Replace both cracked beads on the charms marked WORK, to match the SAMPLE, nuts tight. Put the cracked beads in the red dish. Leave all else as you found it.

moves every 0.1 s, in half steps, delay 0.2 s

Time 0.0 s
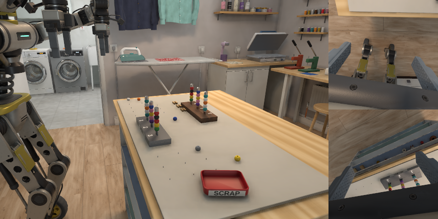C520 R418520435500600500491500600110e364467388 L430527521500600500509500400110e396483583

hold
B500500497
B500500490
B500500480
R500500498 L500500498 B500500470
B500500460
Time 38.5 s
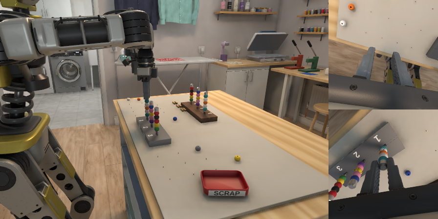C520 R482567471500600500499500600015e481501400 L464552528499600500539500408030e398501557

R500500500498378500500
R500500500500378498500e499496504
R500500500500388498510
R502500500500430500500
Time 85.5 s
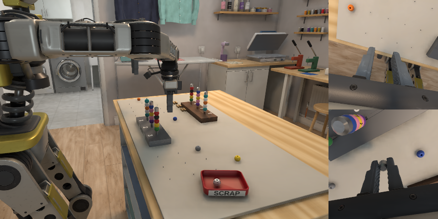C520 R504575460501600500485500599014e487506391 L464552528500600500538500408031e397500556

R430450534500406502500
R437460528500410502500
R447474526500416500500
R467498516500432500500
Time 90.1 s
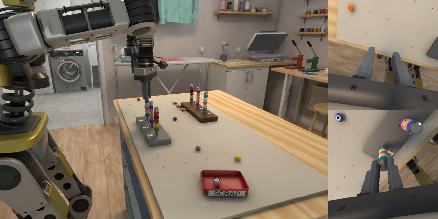C520 R482567471500600500452500412014e483491402 L464552528500600500538500408031e397500556

R500500500500572500500
R500500500500526500500
R500500500500504500500
hold
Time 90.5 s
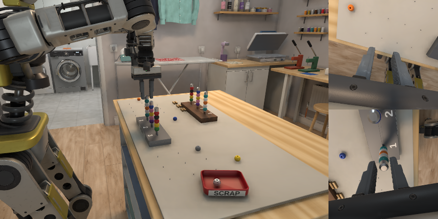C520 R482567471500600500405500468024e482488403 L464552528500600500538500408031e397500556

hold
R500500500500450500500
R500500500500400500500
R500500500500382500500
R500500500500380500500
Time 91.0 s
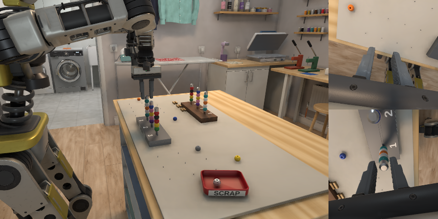C520 R482567471500600500410500457024e482489402 L464552528500600500538500408031e397500556

R500502500500378500500
R500500500500380500500
R500500500500380500500
R500500500500378500500e501506498
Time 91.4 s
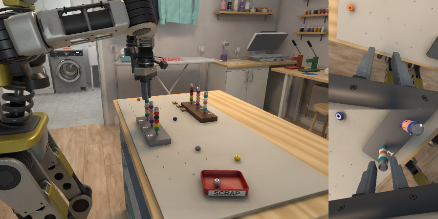C520 R482567471500600500476500403024e483492401 L464552528500600500538500408031e397500556

R500500500500378500500
R500500500500380500500
R500500500500380500500
R500500500500380500500
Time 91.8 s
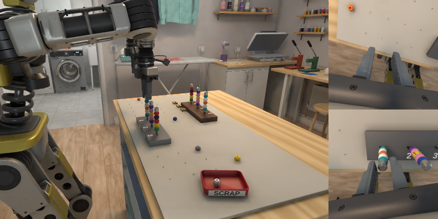C520 R482567471500600500560500420024e484494401 L464552528500600500538500408031e397500556

R500500500500380500500
R500502498500378500500
R500500500500378500500
R500500500500380500500
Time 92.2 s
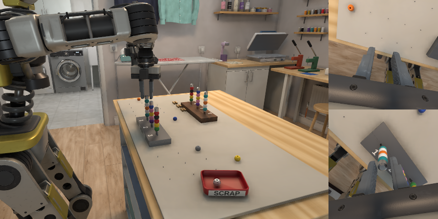C520 R482567471500600500600500496024e484497400 L464552528500600500538500408031e397500556

R500500500500380500500
R500500500500380500500
R500500500500380500500
R500500500498378500500e499500504
